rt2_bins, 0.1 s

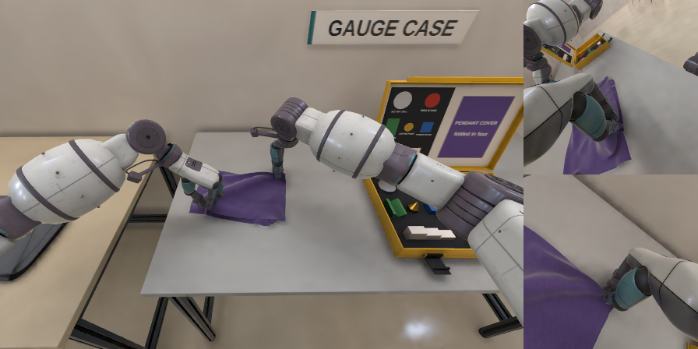R 787 -59 33, -30 -1 -95, 95 0 -30, 0, tips 22 44 154, 30 62 155, 10 59 153. L 629 157 62, -1 -4 -100, 4 100 -4, 0, tips 21 -39 152, 29 -56 153, 9 -56 152. Base. Head 0 45. Camera 211 0 593, 71 0 -70, 0 -100 0

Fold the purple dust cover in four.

0 128 128 128 128 128 128 255 128 128 128 128 128 128 128 128 128 131 130 123 130 128 123 254 128 128 128 128 128 128 128 128 128 128 128 128 128 128
